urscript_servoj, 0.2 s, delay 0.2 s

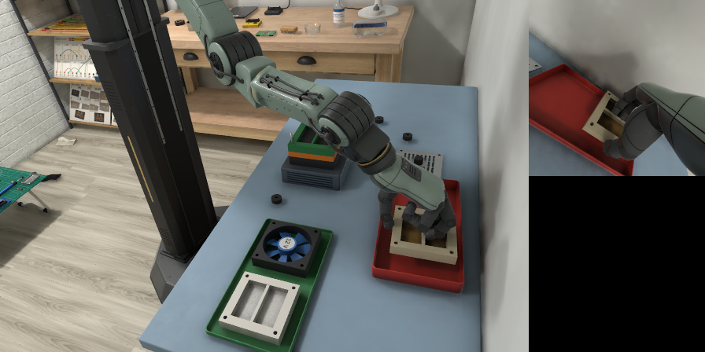R joints 26 45 48 23 -65 -41, 786 -239 70, -2 1 -100, 98 19 -2, 54, tips 19 19 149, 31 92 150, 8 92 150, -13 52 67. Torso joints 684. Camera 876 -818 623, -46 66 -60, 86 50 -12
servoj([0.4454, 0.7863, 0.8454, 0.4034, -1.1427, -0.7148])
rq_move(136)
set_thumb([0.019, 0.019, 0.149])
set_index([0.031, 0.092, 0.150])
set_middle([0.008, 0.092, 0.150])
set_ring([-0.013, 0.052, 0.067])
set_torso([0.684])

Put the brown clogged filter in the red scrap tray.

servoj([0.4452, 0.7921, 0.8190, 0.4085, -1.1113, -0.7276])
rq_move(169)
set_thumb([0.019, 0.034, 0.147])
set_index([0.031, 0.087, 0.149])
set_middle([0.008, 0.082, 0.148])
set_ring([-0.013, 0.051, 0.068])
